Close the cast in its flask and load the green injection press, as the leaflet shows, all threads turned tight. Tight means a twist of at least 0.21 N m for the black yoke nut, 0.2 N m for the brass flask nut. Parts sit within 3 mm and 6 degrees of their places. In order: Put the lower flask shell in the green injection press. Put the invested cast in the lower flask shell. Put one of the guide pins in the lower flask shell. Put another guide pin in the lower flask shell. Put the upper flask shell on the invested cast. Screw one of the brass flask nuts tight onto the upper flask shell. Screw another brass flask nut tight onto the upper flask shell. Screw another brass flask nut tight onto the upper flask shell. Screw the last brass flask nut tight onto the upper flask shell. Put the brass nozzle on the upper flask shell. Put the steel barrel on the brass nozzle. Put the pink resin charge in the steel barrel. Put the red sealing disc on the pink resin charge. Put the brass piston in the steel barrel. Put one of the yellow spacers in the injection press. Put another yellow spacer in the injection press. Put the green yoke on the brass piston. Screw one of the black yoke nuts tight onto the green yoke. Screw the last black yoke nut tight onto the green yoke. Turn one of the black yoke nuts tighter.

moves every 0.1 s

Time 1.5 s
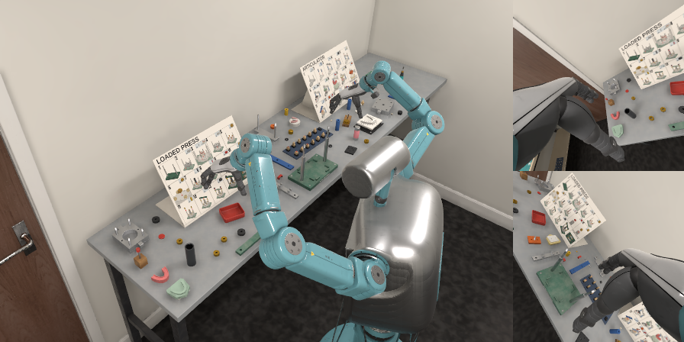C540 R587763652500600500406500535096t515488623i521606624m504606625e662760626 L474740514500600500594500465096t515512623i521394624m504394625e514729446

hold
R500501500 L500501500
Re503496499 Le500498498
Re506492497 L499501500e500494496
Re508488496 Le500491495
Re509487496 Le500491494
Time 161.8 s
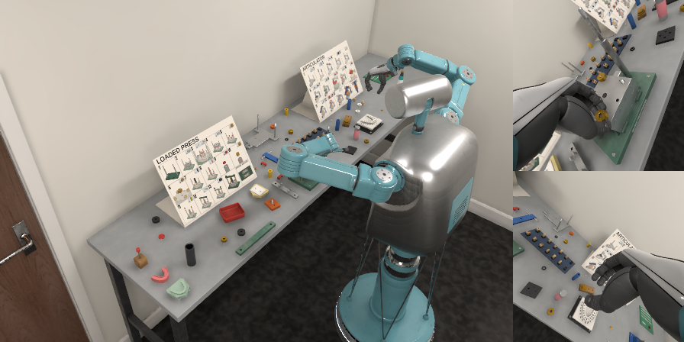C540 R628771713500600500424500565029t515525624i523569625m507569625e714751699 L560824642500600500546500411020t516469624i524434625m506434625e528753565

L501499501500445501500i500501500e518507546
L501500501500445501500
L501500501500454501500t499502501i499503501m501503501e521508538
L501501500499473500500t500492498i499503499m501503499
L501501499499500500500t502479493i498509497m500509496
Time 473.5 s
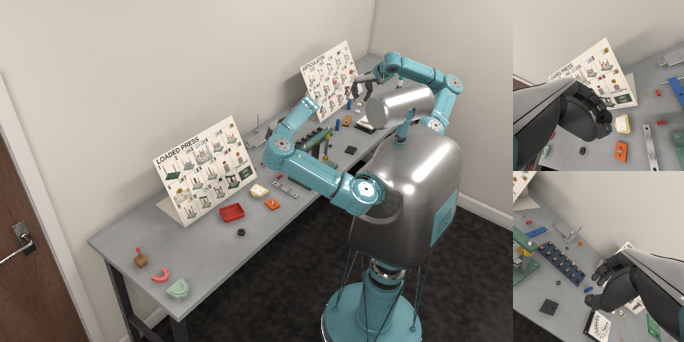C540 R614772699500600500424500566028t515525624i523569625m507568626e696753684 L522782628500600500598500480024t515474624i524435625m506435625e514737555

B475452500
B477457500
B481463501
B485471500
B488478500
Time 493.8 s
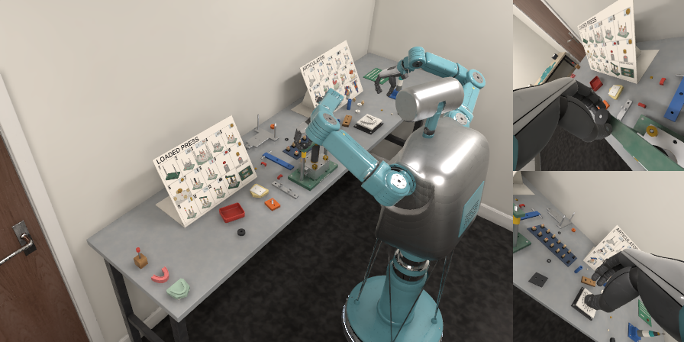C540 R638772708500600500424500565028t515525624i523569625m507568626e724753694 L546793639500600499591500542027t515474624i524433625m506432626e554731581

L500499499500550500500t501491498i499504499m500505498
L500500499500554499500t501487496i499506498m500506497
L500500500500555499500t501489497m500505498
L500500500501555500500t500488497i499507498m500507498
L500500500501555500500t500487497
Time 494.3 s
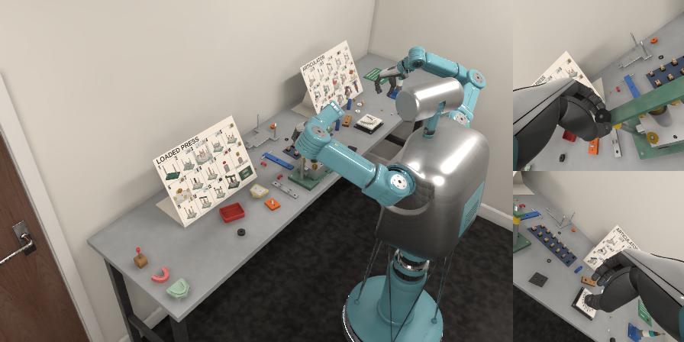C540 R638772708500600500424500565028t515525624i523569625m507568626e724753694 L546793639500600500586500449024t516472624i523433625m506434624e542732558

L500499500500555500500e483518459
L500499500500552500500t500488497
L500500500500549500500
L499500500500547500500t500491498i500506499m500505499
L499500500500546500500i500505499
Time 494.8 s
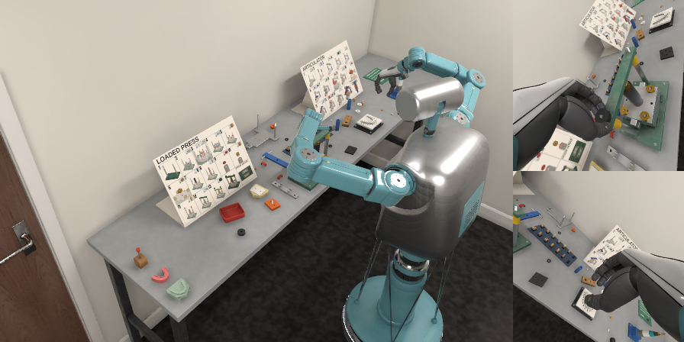C540 R638772708500600500424500565028t515525624i523569625m507568626e724753694 L546793639500600500512500401024t515472624i523433625m506434625e535742543

L499499500500544500500t500493498i500504499m500503499e494529505
L500500500501531500500t500497499i499501499m500501499
L500500500t499500500i499500500m500499500
L500499500500488501500t500501500i500499500
L501500500499466500500t500501500i500498500m500498500
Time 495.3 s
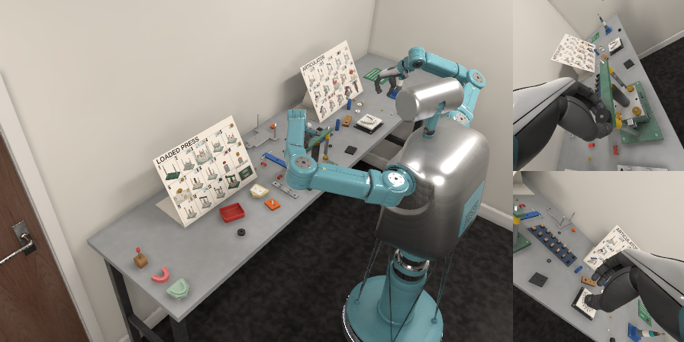C540 R638772708500600500424500565028t515525624i523569625m507568626e724753694 L546793639500600500476500403027t515474624i523432625m506433625e534749544

L501500499499455500500t500502500i500498500m500498500
L501500500500453500500
L501500501500451500500m500499500
L501500501500448500500
L501500501501446500500i500501500
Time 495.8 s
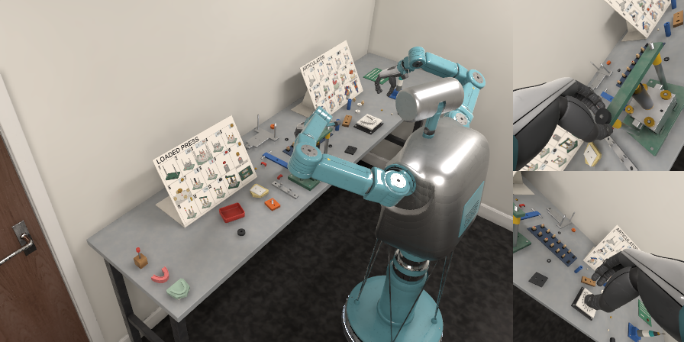C540 R638772708500600500424500566028t515525624i523569625m507568626e724753694 L546793639500600499558499418031t515476624i523430625m506431625e537739549

L501500501501445500500t500501500i500500501m500499500e517483543
L500500501500444500500i500499500
L500500501499444500500t500501500m500499500
L501500501499445500500m500499500e524497546
L501500500500445500500e528493542
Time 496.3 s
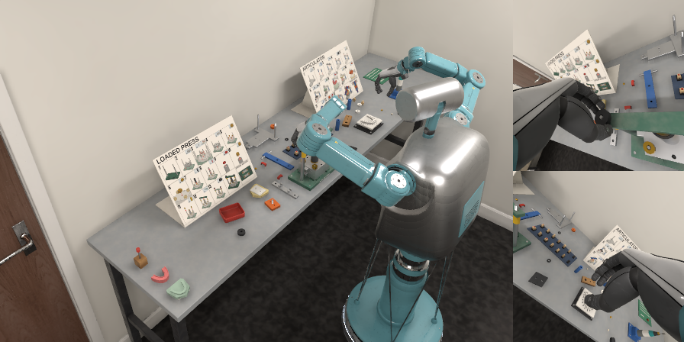C540 R638772708500600500424500566028t515525624i523569625m507568626e723753694 L546793639500600500600500504032t515477624i523430625m506429625e546734572

L501500500500452500500t500496500i500503500m500504500
L501500501500471500500e516498520
L500501500499497500500i500503500e508491504
L500500500500526500500t500497499i500501500m500502499e496484483
L500500499500546500500t501491498i500503499m500504498
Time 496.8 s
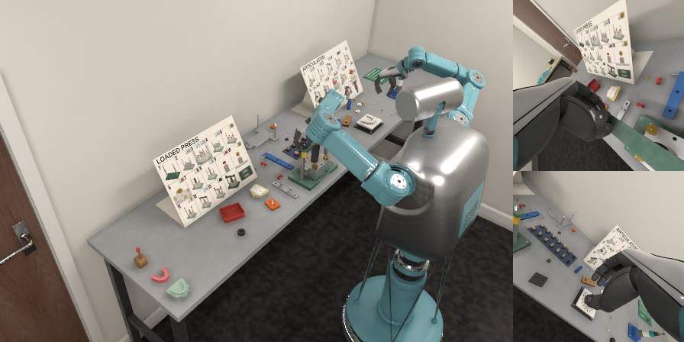C540 R638771708500600500424500565028t515525624i523569625m507568626e724753694 L546793639500600500594500533027t515473624i524432625m506432626e553730579

L500500499500554500500t501486496i499506498m500507497
L500500500500555500500t501485496i499507498m500507497
L500499500500555500500
L500499500500555499500t501484496i499508499m500508498
L499500500500555499500
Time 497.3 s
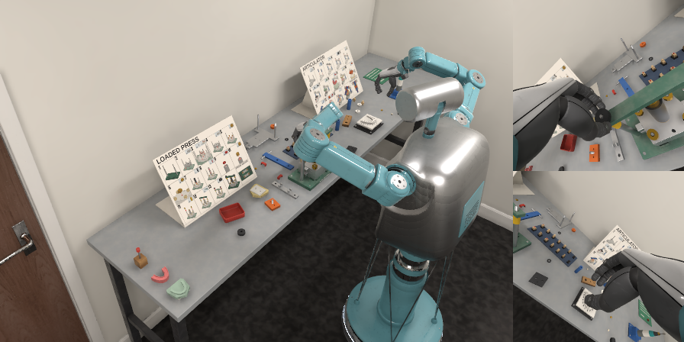C540 R638772708500600500424500565028t515525624i523569625m507568626e724753694 L546793639500600499580499439024t516471624i523432625m506433625e540733556

L499500500501553500500t501485496e485519462
L499500500501550500500t500487497i500506499m500506498
L499500500500547500500t500490498i500504499m500505499
L499500500500546500500t499493498i500503499m500503499
L499500501500546500500t499495499i499502499m500502499e493530502
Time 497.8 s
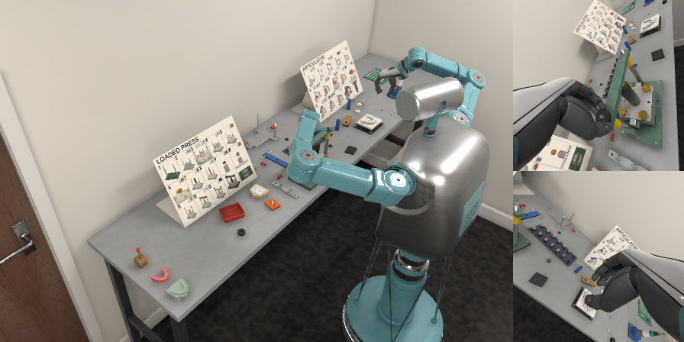C540 R638772708500600500424500566028t515525624i523569625m507568626e724753694 L546793639500600500503500400024t516472624i524432625m506433625e535743543

L499500501500538500500t500497499i500501499m500501499
L500500500500522500500t500499500i500501500m500501500e497520507
L500500500500499501500t500501500i500499500m500499500
L501500500500474501500i500499500m500498500
L501500499499458500500t500502500i500498500m500497500
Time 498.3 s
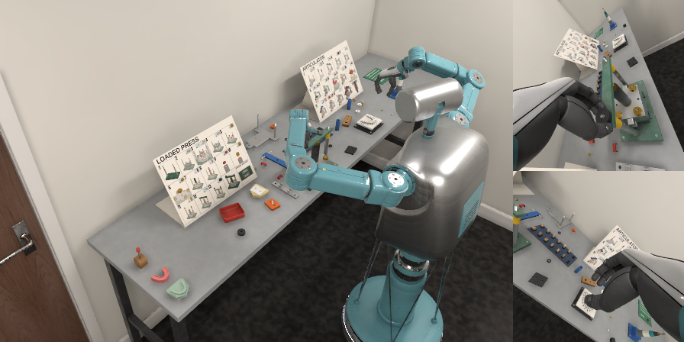C540 R638771708500600500424500565028t515525624i523569625m507568626e723754694 L546793639500600500484500401028t516474624i524431625m506432625e533750544

L502500500500453500500t500502500i500497500m500497500
L501500501500452500500t500502500i500498500e507476511
L501500501500449500500t500502500
L501499501500446500500
L501500501501445500500t499501500e515483541
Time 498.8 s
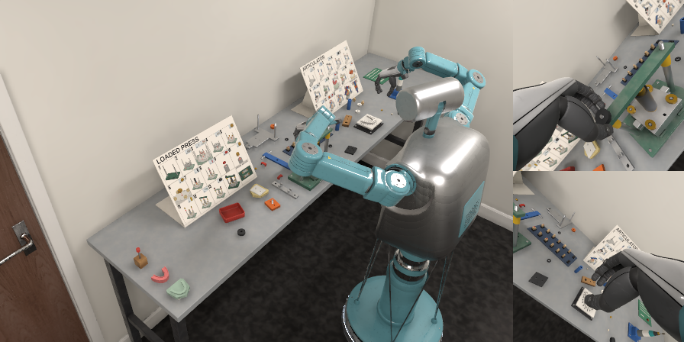C540 R638772708500600500424500566028t515525624i523569625m507568626e724753694 L546793639500600499567499426033t516477624i524429625m506429625e537739552

L500500501500445500500
L500500500500445500500
L501501501499444500500e524494547
L501501501499444500500e530490546
L501500501499447500500e530491539
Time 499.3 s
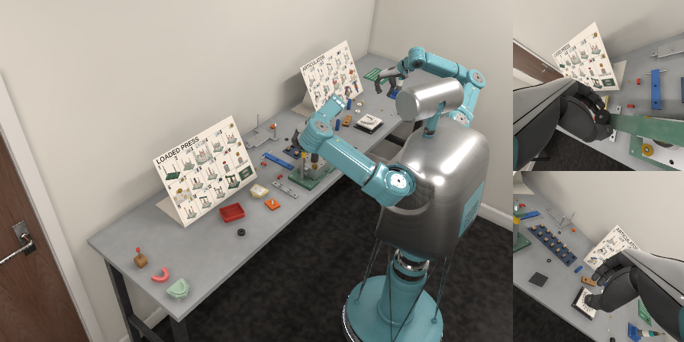C540 R638772708500600500424500566028t515525624i523569625m507568626e723753694 L546793639501600500599499517033t515477624i524429625m506429625e548733575

L501499500500465501500
hold
L500500499500498500500
L500500500
hold
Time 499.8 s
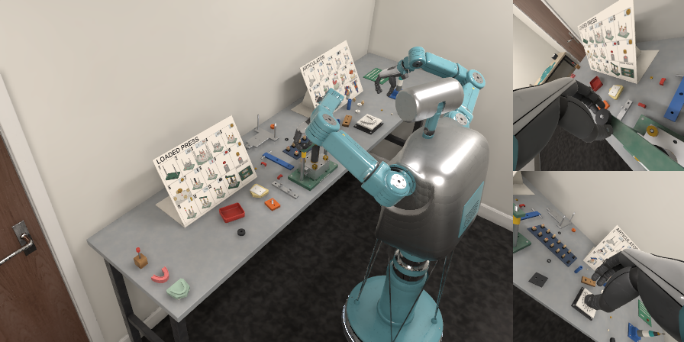C540 R638771708500600500424500565028t515525624i523569625m507568626e723753694 L546792639500600500589500546033t515477624i524429625m506429625e553733581

L500501501500499500500t500496500i500504500m500504500
L501501500500497500500
L501500500500507499500i500504500m500501500
L501500500500529499500t500496499i499501500m500502499
L500500499500547500500t501490497i499504499m500505498e482490466
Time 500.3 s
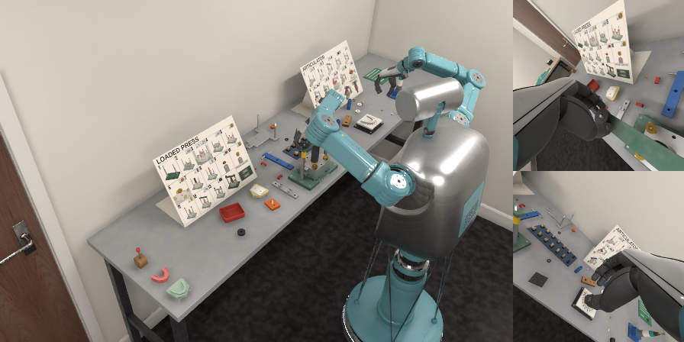C540 R638772708500600500424500565028t515525624i523569625m507568626e723753694 L546793639501600500595499532027t515473624i524431625m506431625e551732578

L500500499500554500500t501488496i499505498m500507497
L500500499500555500500t500488497m500506498
L499499499500555500500t499487497i499507499m500508498e477506453
L499499499500554500500t500484495i499508498m500509497
L499499499500554499500
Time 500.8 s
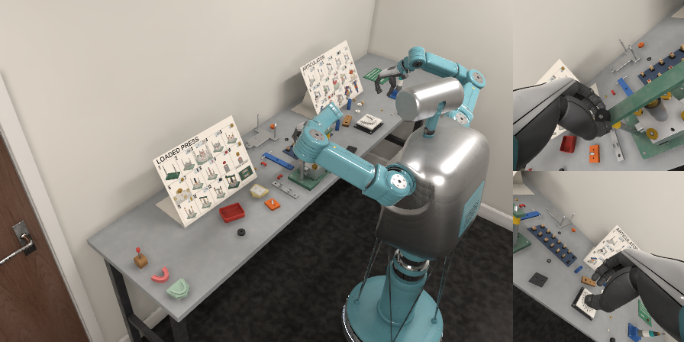C540 R638771708500600500424500565028t515525624i523569625m507568626e724753694 L547793639500600499579500438023t517471624i523433625m506432625e540733556

L499500499500553499500t499486496i500506498m500508497e486517462
L499499500501550500500t499489497i500505499m500507498
L499499500501547500500t498490497
L499499501500546499500t498490498i499504500m500506499
L499499501500546500500t499492498i499503499m500505498e493531504
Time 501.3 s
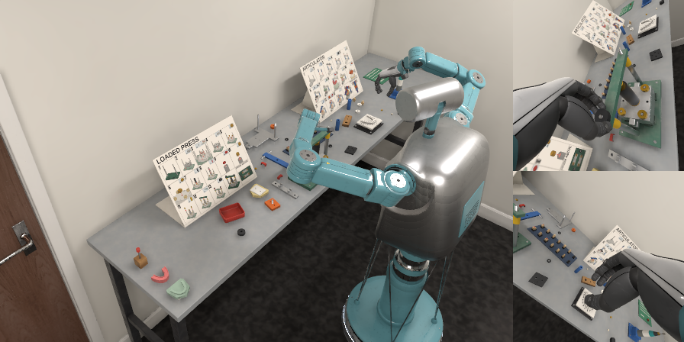C540 R638771708500600500424500565028t515525624i523569625m507568626e724753694 L546793638500600499501499400023t516471624i524434625m506433625e535743543

L499499501501536500500t500496499i500501500m500502499
L499500501500520500500t500499500i500499500m500499500e498517507
L500500500500496500500t500500499i500499500m500498500
L500500500499471500500t499500500i500498500m500497500
L500501500499457500500t499501499i500497500m500497500
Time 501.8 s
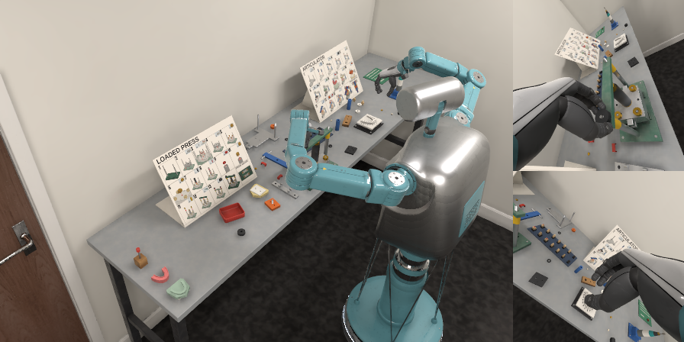C540 R638772708500600500424500565028t515525624i523569625m507568626e724753694 L546793639500600500486500401027t516474624i524432625m506431625e534749544

L501500500500453501500
L501500500500452500500
L501500501500449500500i500501500e509479524
L501500501500446500500t500501500i500501500
L501499501500444500500t499502501i500499500
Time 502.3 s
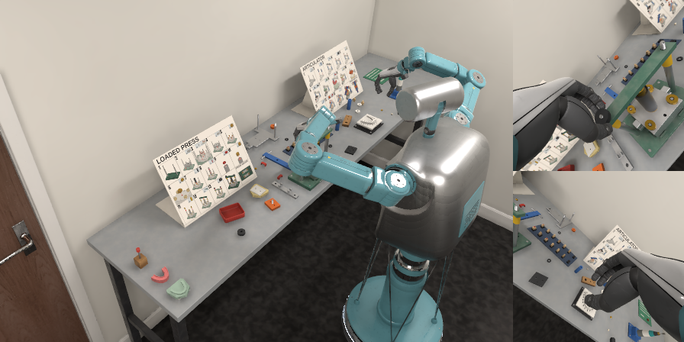C540 R638772708500600500424500566028t515525624i523569625m507568626e724753694 L546793639500600499569499427030t516475623i524431625m506429625e537739552

L500499501500444500500e519486546
L501500501500445500500
L501501501500445500500t500501500e524494546
L501501501500445500500e529491545
L500500501499448500500t500497500i500502500m500503500e529493539
